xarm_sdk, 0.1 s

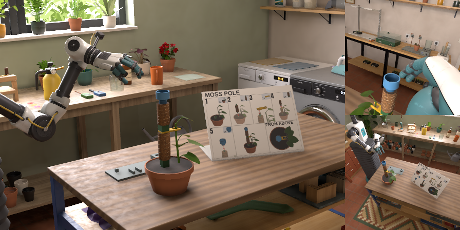R 517 -392 1273, 55 -32 -77, 3 -92 40, 75, tips 15 2 124, 24 91 126, 7 92 125, -10 40 66, -21 39 59. Base. Camera -529 -1811 1636, 63 73 -28, 75 -66 -2
arm.set_servo_cartesian([517.2, -391.9, 1273.4, 152.5, -29.4, 16.3])
arm.set_gripper_position(663)
arm.move_thumb(15.1, 1.7, 124.4)
arm.move_index(23.7, 91.5, 125.8)
arm.move_middle(6.8, 91.6, 125.3)
arm.move_ring(-10.0, 39.8, 66.3)
arm.move_little(-21.5, 38.9, 59.4)
base.move(0.0, 0.0, 0.0)

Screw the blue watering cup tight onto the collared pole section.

arm.set_servo_cartesian([515.3, -388.9, 1273.6, 151.9, -30.0, 16.6])
arm.set_gripper_position(665)
arm.move_thumb(15.0, 1.8, 124.3)
arm.move_index(23.6, 91.4, 125.9)
arm.move_middle(6.8, 91.8, 125.3)
arm.move_ring(-10.1, 39.8, 66.4)
arm.move_little(-20.9, 38.8, 58.7)
